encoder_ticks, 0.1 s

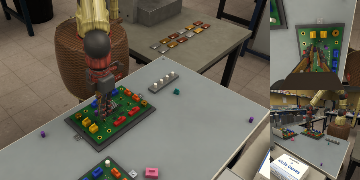R joints 35 11 36 95 0 39 55, 462 -302 954, 0 0 -100, -100 0 0, 10. Torso joints 253. Base. Camera 994 -690 1610, -53 55 -65, 71 70 1
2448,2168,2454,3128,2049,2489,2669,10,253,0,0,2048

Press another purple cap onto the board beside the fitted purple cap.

2447,2171,2457,3128,2049,2482,2669,0,253,0,0,2048
